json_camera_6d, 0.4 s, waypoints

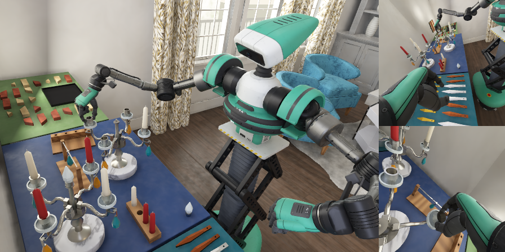R -445 -32 1172, -5 84 54, -69 36 -63, 13, tips 14 27 124, 15 66 125, 6 44 66, -10 41 58, -21 39 53. L 237 249 674, -1 67 74, 87 37 -32, 14, tips 16 -26 124, 15 -67 125, 6 -43 74, -10 -40 66, -21 -39 59. Base. Camera 891, 9 -85 -52
{"right": {"position": [-0.445, -0.032, 1.172], "rotation": [0.725, 0.398, -0.562, -0.687, 0.363, -0.630], "gripper": 0.013, "thumb": [0.014, 0.027, 0.124], "index": [0.015, 0.066, 0.125], "middle": [0.006, 0.044, 0.066], "ring": [-0.010, 0.041, 0.058], "little": [-0.021, 0.039, 0.053]}, "left": {"position": [0.237, 0.249, 0.674], "rotation": [0.492, -0.640, 0.590, 0.870, 0.370, -0.324], "gripper": 0.014, "thumb": [0.016, -0.026, 0.124], "index": [0.015, -0.067, 0.125], "middle": [0.006, -0.043, 0.074], "ring": [-0.010, -0.040, 0.066], "little": [-0.021, -0.039, 0.059]}, "base": [0.000, 0.000, 0.000]}

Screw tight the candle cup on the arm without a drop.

{"right": {"position": [-0.445, -0.031, 1.171], "rotation": [0.040, 0.532, -0.846, -0.998, -0.023, -0.062], "gripper": 0.000, "thumb": [0.018, 0.047, 0.118], "index": [0.018, 0.048, 0.119], "middle": [0.006, 0.045, 0.062], "ring": [-0.010, 0.043, 0.056], "little": [-0.021, 0.040, 0.052]}, "left": {"position": [0.237, 0.250, 0.674], "rotation": [0.492, -0.640, 0.590, 0.870, 0.370, -0.324], "gripper": 0.013, "thumb": [0.015, -0.026, 0.124], "index": [0.015, -0.067, 0.125], "middle": [0.007, -0.043, 0.074], "ring": [-0.010, -0.040, 0.065], "little": [-0.022, -0.039, 0.059]}, "base": [0.000, 0.000, 0.000]}
